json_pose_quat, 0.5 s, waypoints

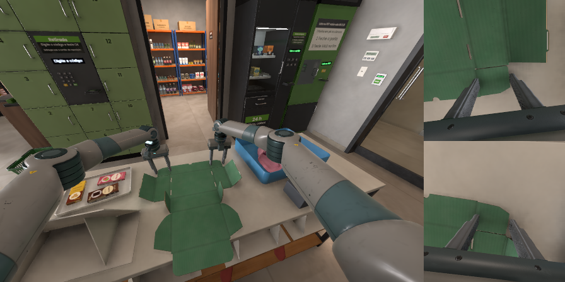R 790 -161 16, -1 8 -100, 4 -100 -8, 69. L 776 166 16, 1 -9 -100, -4 100 -9, 69. Base. Camera 144 -15 625, 82 -14 -56, -17 -99 0
{"right": {"position": [0.790, -0.161, 0.016], "rotation": [0.041, -0.999, -0.020, 0.003], "gripper": 0.069}, "left": {"position": [0.776, 0.166, 0.016], "rotation": [0.003, -0.022, 0.999, -0.044], "gripper": 0.069}, "base": [0.000, 0.000, 0.000]}

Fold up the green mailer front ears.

{"right": {"position": [0.791, -0.148, 0.031], "rotation": [0.047, -0.999, -0.021, 0.004], "gripper": 0.068}, "left": {"position": [0.778, 0.155, 0.034], "rotation": [0.002, -0.022, 0.999, -0.048], "gripper": 0.070}}
